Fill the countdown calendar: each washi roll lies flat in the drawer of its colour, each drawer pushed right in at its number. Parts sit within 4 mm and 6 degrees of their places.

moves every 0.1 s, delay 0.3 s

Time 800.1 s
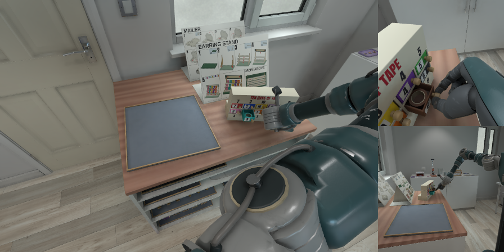C548 R600633379502577564600500496000t515536624i516556625m506544571r490540563l479539557e597534302 E450548

hold
Rm500500497r500501497l500501498
R499499498
R499499497m500500497l500501498
R499499496t503527488m500500497r499501498
R499499495
R499499494
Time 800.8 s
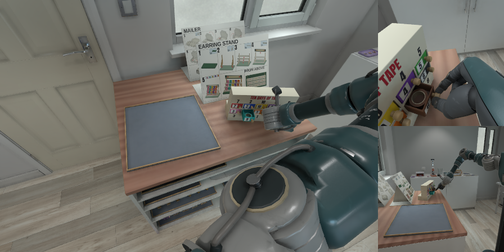C548 R600633379502577564600500496000t515536624i516556625m507544566r491541558l479540553e597534302 E450548

R500499493m500501499r500502499l500501499e502502497
R500500493
R499500494
R499499494
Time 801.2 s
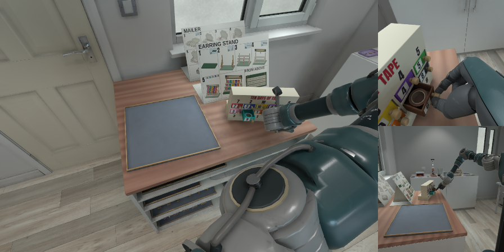C548 R600633377502577564600500496000t516536624i516556625m507544563r490541557l479541552e597533302 E450548

R500498495
R500499495
hold
hold
